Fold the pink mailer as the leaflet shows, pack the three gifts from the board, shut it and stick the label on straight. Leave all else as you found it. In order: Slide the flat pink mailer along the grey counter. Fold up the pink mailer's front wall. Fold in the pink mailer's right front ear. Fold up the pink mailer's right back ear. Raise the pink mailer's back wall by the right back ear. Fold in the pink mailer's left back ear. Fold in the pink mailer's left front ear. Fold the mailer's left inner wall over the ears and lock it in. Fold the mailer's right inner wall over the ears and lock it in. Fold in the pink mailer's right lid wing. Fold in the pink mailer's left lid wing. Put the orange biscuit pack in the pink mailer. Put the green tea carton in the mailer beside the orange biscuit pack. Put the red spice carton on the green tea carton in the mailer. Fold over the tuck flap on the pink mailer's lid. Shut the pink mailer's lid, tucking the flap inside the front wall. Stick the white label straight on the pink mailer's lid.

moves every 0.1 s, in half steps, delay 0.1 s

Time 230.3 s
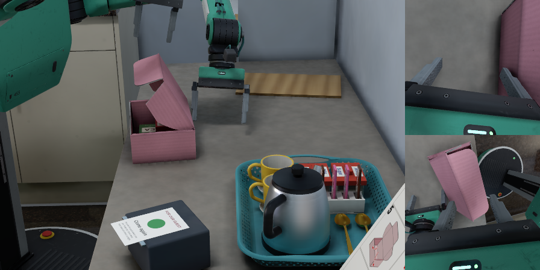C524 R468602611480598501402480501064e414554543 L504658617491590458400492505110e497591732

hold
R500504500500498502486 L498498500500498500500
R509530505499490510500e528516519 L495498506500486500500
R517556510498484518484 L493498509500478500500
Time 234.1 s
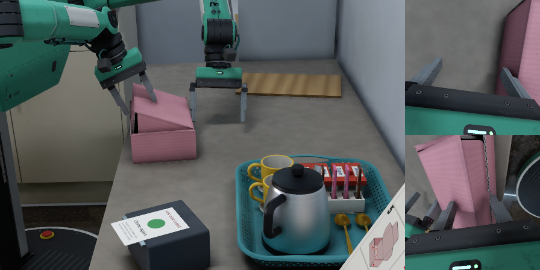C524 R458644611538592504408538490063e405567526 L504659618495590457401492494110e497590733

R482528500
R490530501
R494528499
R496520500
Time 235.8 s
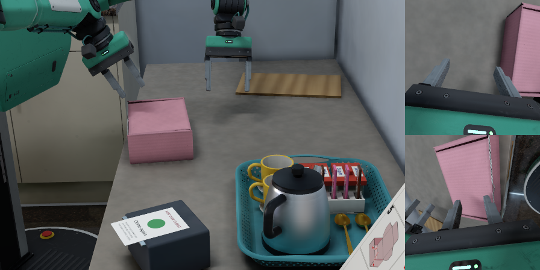C524 R456632610548587505413549492041e398562523 L512640626495590458400493498084e494583741

R500482468502500484500 L539458533500512496500
R499482456502500486497 L540460535500514496470
R496484445502500486500 L544466537500516496500
R497486437502500484497 L550468542501518494460
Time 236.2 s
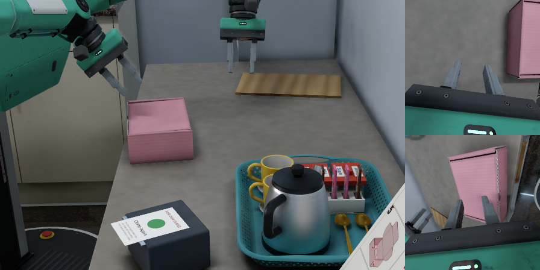C524 R456628602558581506419558492034e389564517 L521632634493591458400496508034e493582745

R496488429502500486500e411532455 L555472545503520494500
R493486419500500486500e400534458 L554478542503520494500e498498498
R492486409500500486500e388544461 L531486526500512496500
R491490400501500488496e383550468
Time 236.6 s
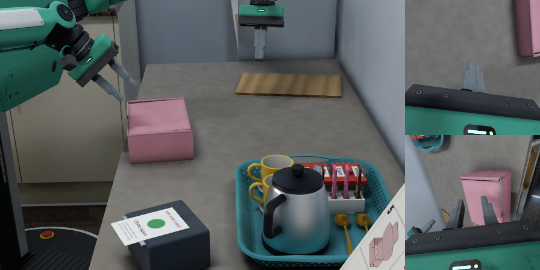C524 R455626585567574507426567492031e369571507 L532627643490591460403499522000e492583747

R490492396501500488500e380554476 L498498500
R488490392501500488500e383552488
R488492392501500490500
R488492392501500490500
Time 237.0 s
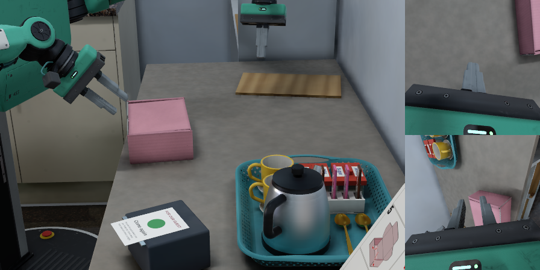C524 R453624561573568508432573493027e342583501 L533626643491591460403500523000e492582747

R486496392499500492500
R486496392499502492497
R486494394501502492500
R484494393501500494500
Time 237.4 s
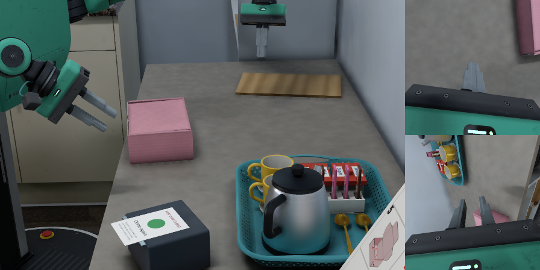C524 R451623537577563508437578494024e322593503 L533626643491591460403500523000e492582747

R484496393499500494500
R484498393499500494500
R482498393498500496500
R482496393498500496500
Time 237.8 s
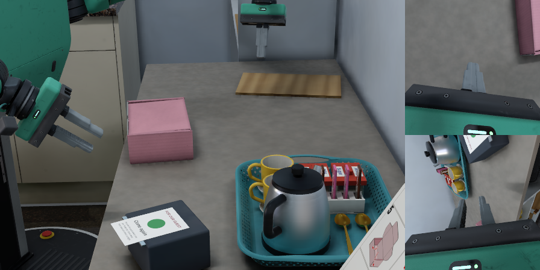C524 R447623513580560509441580494024e311599506 L533626643491591460403500523000e492582747

R482496393500500496500
R483496401500500496500
R489498440
R494498481
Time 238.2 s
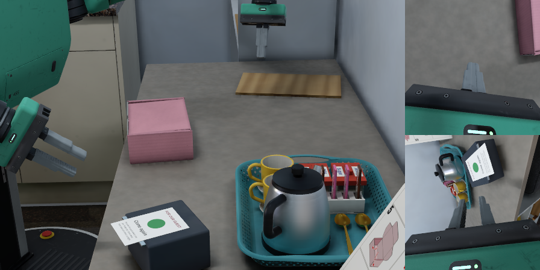C524 R444622491582557509443582495024e308600507 L533626643491591460403500523000e492582747

hold
hold
hold
hold
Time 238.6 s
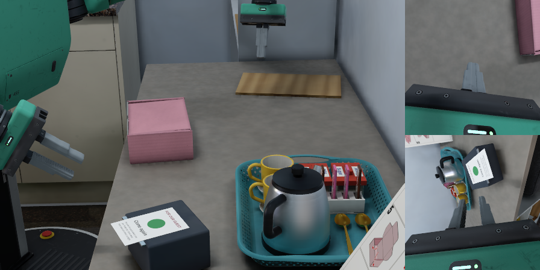C524 R444622490581557509443582494024e308600507 L533626643491591460403500523000e492582747

R500496504
R499496506 L500498504
hold
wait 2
B499498501
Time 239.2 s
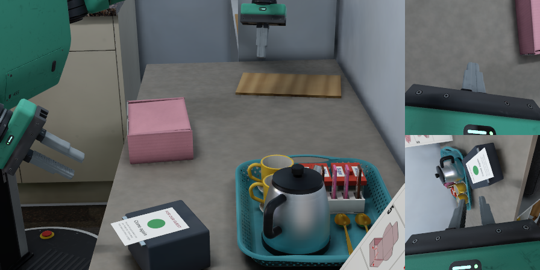C524 R444622491581557509443582494024e308600507 L533626643491591460403500523000e492582747

B495491506
B490481512
B485471518
B480463523
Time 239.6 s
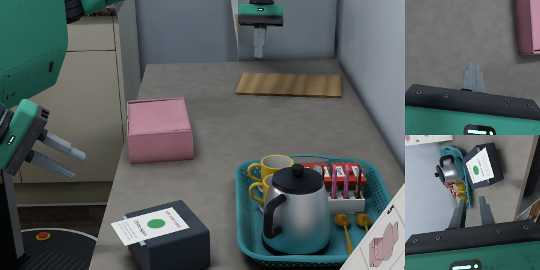C524 R444622490581558510443582493024e307600504 L530627644491591460402499521000e487583747

B476456528
B473450532
B472446535
B471443537
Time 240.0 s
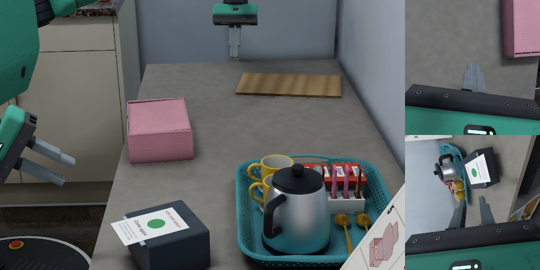C524 R441622485580557517444582488024e304600487 L514626645495591459401500513000e462582745

B470442537
B470443537
B472445535
B474450532
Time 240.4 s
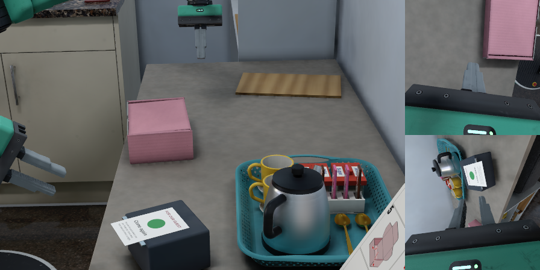C524 R438622477578557526446582482024e302600464 L493626645499591459400500501000e430583738

B477456528
B480464524
B485472518
B490481512
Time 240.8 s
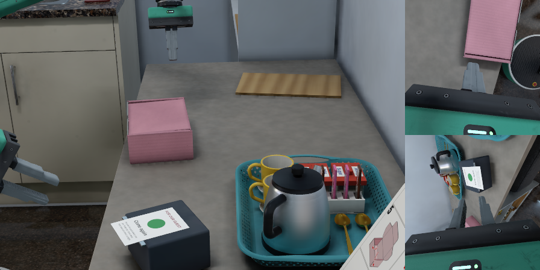C524 R437622471575557533447582478024e303600446 L476626643503591460400500492000e406583730

B495491506
hold
hold
hold
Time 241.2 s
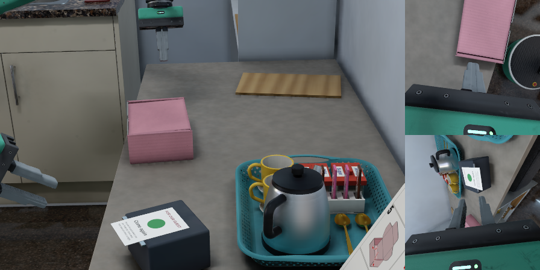C524 R437622469574557535448582476024e303600442 L472626642504591460400500490000e400583728

hold
hold
hold
hold
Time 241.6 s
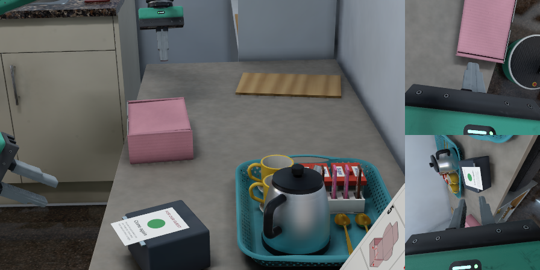C524 R437622470574557535448582476024e303600442 L472626643504591459400500490000e400582728

R513534512505500489500
R528570519511500477500
R536578522511500473500
R536566520511500475500
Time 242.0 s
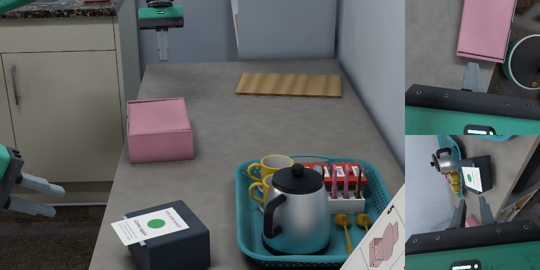C524 R440630472579549537455587480024e304601442 L472626643504591459400500490000e400583728

R526546515508500483500
R517524510503502488500
R511512509501502492500
R511512509503500494500
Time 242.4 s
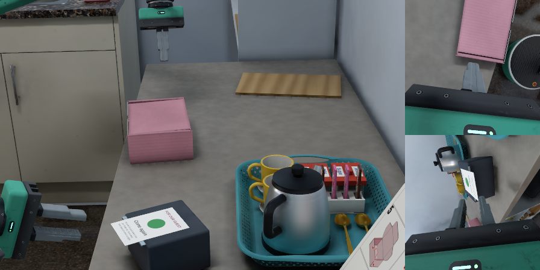C524 R447641475585536539468593485024e309601442 L472626643504591459400500490000e400582728

R513510508503500492500
R513512510503500492500e518518500 Le504502496
R511512509503500494500e516526502 Le502502498
R513512510503500494500e518532504
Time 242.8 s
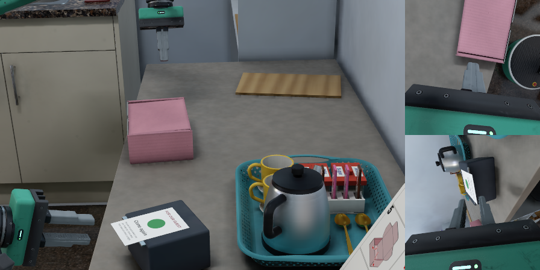C524 R450644476587530540473595487024e312603442 L472626643504591459400500490000e400583728

R519508510503500494500e518536504
R521508510503500494500e522538505
R521508512501500494500e520536504
R523506513500500496500e523538507
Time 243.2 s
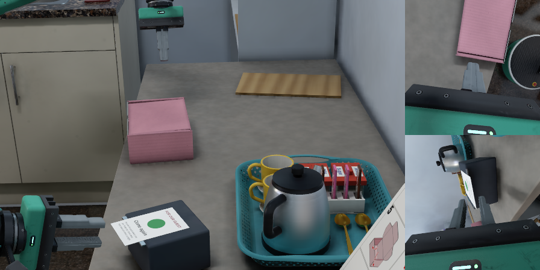C524 R454646478588526541476597489024e316610442 L472626643504591459400500490000e400583728

R526504515
R526502515
R527498513
R517498510
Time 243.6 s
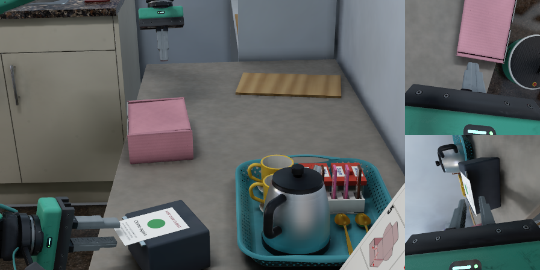C524 R460648481588524541478597490024e321616444 L472626643504591459400500490000e400582728

hold
R498498502
R498496502500500500476
hold
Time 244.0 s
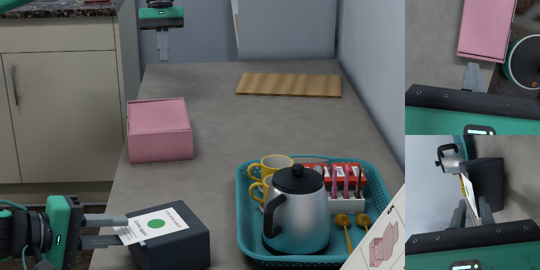C524 R462648482588524541478597490024e323616444 L472626643504591459400500490000e400582728

hold
hold
hold
R492502497
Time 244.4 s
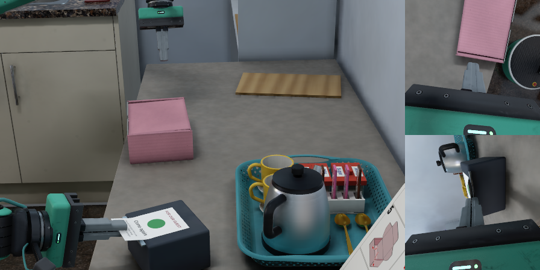C524 R462647482588524541478597490000e323616444 L472626643504591459400500490000e400582728

R485498494e490496497
R473490489497500506500e480488496
R462482484495500507500
R461472485495500509500
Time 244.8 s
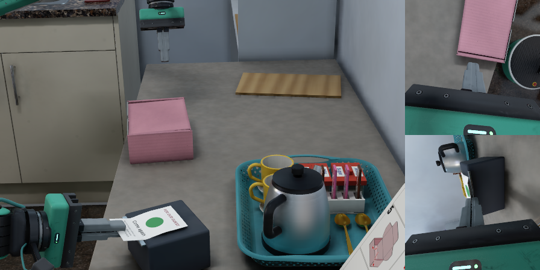C524 R460647482588525541477597490000e321615443 L473627643504591459400499490000e400583728

R463472486494498513500
R462464484494498515500
R456458483492500517500
R450448480490500519500
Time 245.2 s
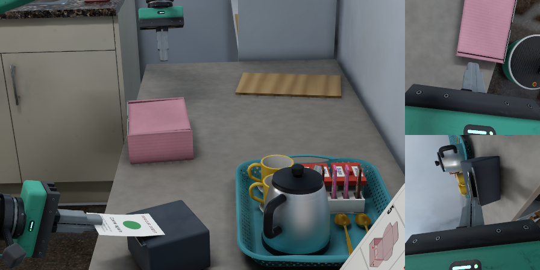C524 R452641477585535540468594485000e314606442 L472626643504591459400500490000e400582728

R446440478490500521500
R446434476491500523500
R448424478492500521500
R462440484492500515500
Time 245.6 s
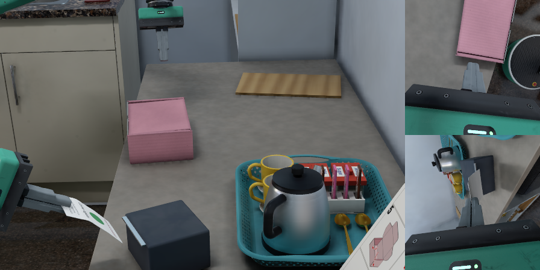C524 R441628472578551536454586479000e305600442 L472626643504591459400500490000e400582728

R481472494
R496494500500500502500
hold
hold
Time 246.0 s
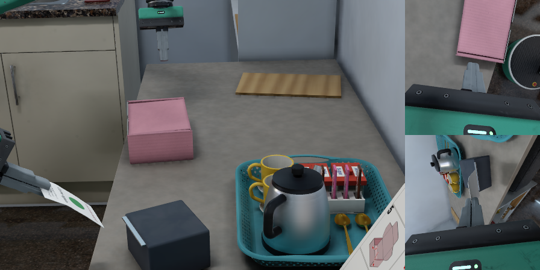C524 R436621470574557534448582476000e302599442 L472626643504591459400500490000e400582728

R501498528500502498500
R506500567500504498500
R511500594500506498500
R513498600500506496500
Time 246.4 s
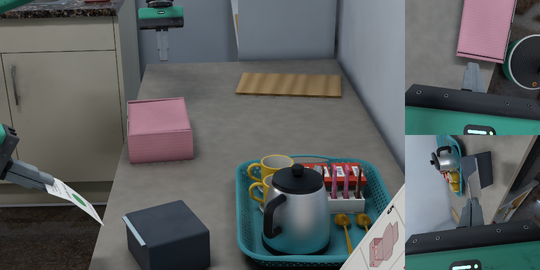C524 R436621476575557533448582477000e304600442 L472626643504591459400500490000e400582728

R511500598500506496500
R511500596502506496500
R511500596502506496500
R511500598500506498500e572512504
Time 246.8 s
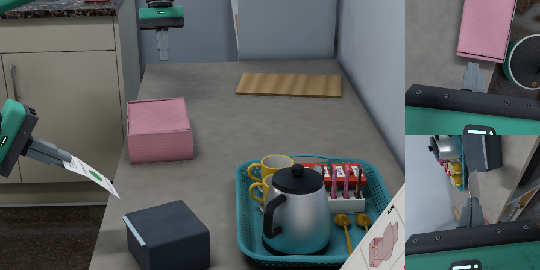C524 R440622498578555530449584480000e313602442 L472626643504591459400500490000e400582728

R511500598500506498500
R513498596500506496500
R511500596500508496500
R511500596502508498500
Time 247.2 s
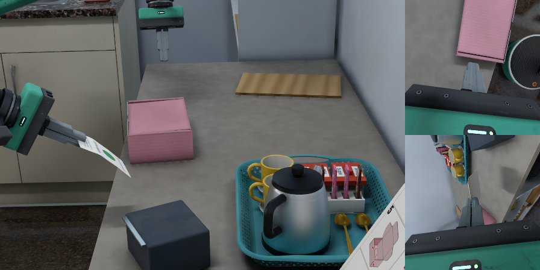C524 R443622519581553526450585483000e329605444 L472626643504591459400500490000e400583728

R511500596502506498500
R511500594500506496500
R509500596500506496500e603520550
R509500596500506496500e602514556
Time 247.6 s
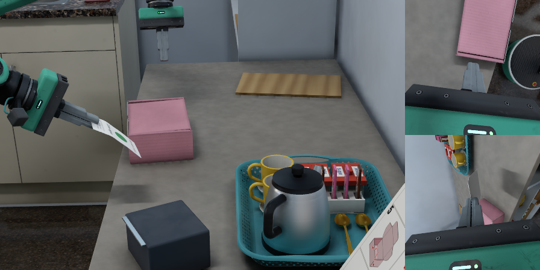C524 R445622540583551522450586486000e350611451 L472626643504591459400500490000e400583728

R511500594500506496500e601514566
R511502594500506498500e597516570
R511500596502506498500
R511500596502508496500
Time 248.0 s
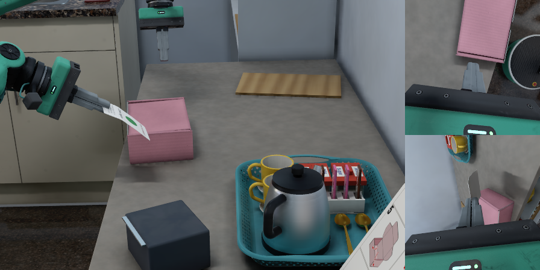C524 R448623561585550518452587489000e372614464 L472626643504591459400500490000e400583728

R511500594500508496500
R509500594500506498500
R509500594500506498500
R511500594500506496500
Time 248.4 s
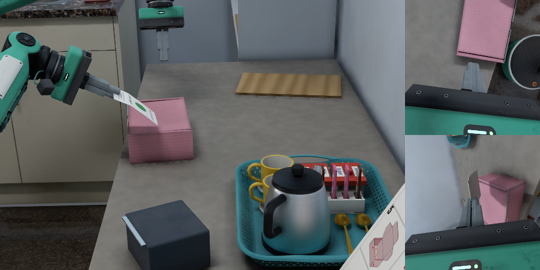C524 R451623582587548514453588492000e390617484 L472626643504591459400500490000e400583728

R511500594500506496500 L493496489
R510500592500506496500e545490596 L489494473
R504500567500504498500e531478566 L489494471
R501498528e513484528 L494496483
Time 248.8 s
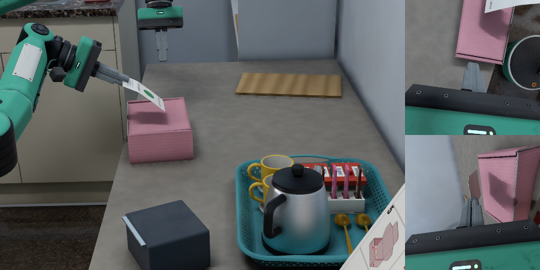C524 R454624603588546509454589495000e402616506 L471626641504591459400500490000e401582727

hold
hold
hold
hold
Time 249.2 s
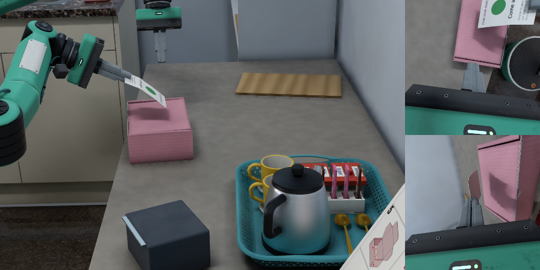C524 R454624607589546509455589495000e404614510 L471626638504591459400500490000e401582726

hold
R499498494
hold
hold
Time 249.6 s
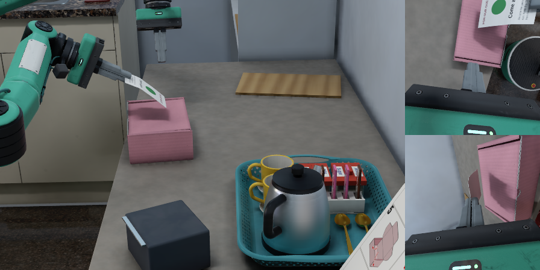C524 R454624606588546509455589495000e404614510 L471626639504591459400500490000e401582727

hold
R502518498501502490500e499498494 L501500476
R506540501502500480500e499480490 L504502452
R508546503503498478500e508408501 L505502442e515500476
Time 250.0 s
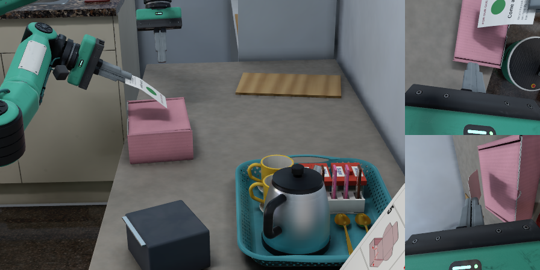C524 R455626606590543508457590495000e403614509 L471626637504591459400500490000e402582725

R508542503502500480500e512332532 L507502440e529496455
R508536503502500480500e505302575 L511504441e532496449
R509538493502500486500e498342590 L515510435e533502441
R507544489501502494500e496414574 L520514428e536506436
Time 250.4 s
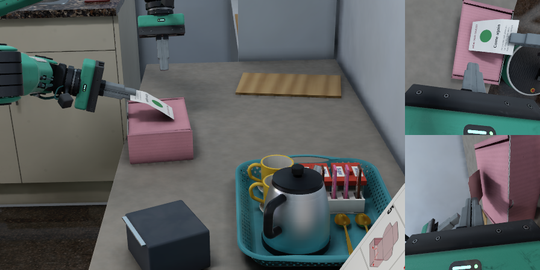C524 R457635608596527510473596497000e405584517 L473627624503591459400499490000e408581716

R501546492e500466554 L527516423e537508428
R497540494e501486542 L531520423e537512424
R494526497e503492529 L525536442500500498500e527520441
Re500498514 L509562475e517534474
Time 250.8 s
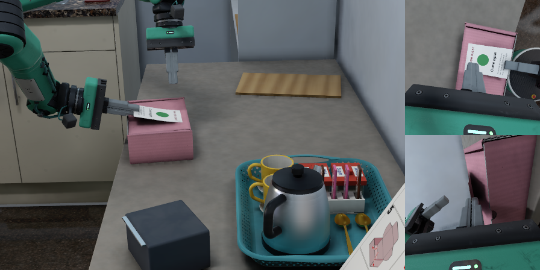C524 R458645606597524509476597498000e405571530 L479631608503591459400499490000e415582702

L500570496e509538493
L498560502e506532497
L498542500
R498500498 L496528500
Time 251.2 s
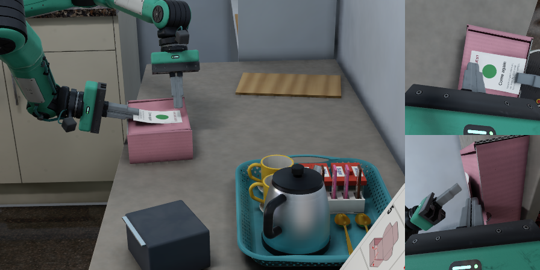C524 R458646606597524509476597497000e405570532 L481645605504591459400500490000e417588699

L496516500
L498508500
R496494498500500500514
R490486497
